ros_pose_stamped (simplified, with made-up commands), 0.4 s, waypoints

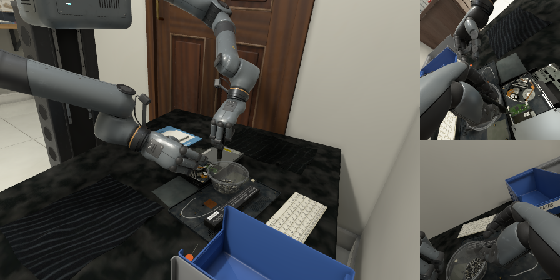R 545 -19 634, 30 81 -50, 94 -35 1, 8, tips 17 29 123, 25 64 125, 6 44 75, -13 40 67. L 521 123 616, 1 2 -100, -15 99 2, 8, tips 17 -34 123, 25 -58 124, 6 -59 124, -14 -43 56. Base. Camera 882 -469 960, -50 74 -44, 81 59 7
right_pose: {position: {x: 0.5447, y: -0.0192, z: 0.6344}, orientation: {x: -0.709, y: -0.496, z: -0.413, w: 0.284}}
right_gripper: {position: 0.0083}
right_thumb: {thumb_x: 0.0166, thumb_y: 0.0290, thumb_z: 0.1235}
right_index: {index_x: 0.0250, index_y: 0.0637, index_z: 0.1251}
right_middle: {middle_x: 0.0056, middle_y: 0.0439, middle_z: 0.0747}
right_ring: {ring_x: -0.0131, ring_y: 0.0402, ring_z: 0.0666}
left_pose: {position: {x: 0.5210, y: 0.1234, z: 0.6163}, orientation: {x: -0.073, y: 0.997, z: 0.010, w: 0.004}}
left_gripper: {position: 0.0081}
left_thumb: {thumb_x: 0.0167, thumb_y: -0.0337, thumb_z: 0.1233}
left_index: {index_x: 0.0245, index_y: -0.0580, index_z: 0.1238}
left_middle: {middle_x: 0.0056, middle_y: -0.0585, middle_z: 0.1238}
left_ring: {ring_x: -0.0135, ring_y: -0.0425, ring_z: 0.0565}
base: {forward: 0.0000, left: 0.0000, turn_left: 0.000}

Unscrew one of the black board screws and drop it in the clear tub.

right_pose: {position: {x: 0.5451, y: -0.0194, z: 0.6340}, orientation: {x: -0.709, y: -0.496, z: -0.413, w: 0.284}}
right_thumb: {thumb_x: 0.0173, thumb_y: 0.0291, thumb_z: 0.1235}
right_index: {index_x: 0.0251, index_y: 0.0641, index_z: 0.1250}
right_middle: {middle_x: 0.0056, middle_y: 0.0439, middle_z: 0.0739}
right_ring: {ring_x: -0.0131, ring_y: 0.0402, ring_z: 0.0663}
left_pose: {position: {x: 0.5245, y: 0.1254, z: 0.6162}, orientation: {x: -0.371, y: 0.929, z: 0.007, w: 0.003}}
left_gripper: {position: 0.0000}
left_thumb: {thumb_x: 0.0231, thumb_y: -0.0706, thumb_z: 0.1052}
left_index: {index_x: 0.0225, index_y: -0.0377, index_z: 0.1138}
left_middle: {middle_x: 0.0056, middle_y: -0.0401, middle_z: 0.1131}
left_ring: {ring_x: -0.0134, ring_y: -0.0424, ring_z: 0.0566}
base: {forward: 0.0000, left: 0.0001, turn_left: 0.000}
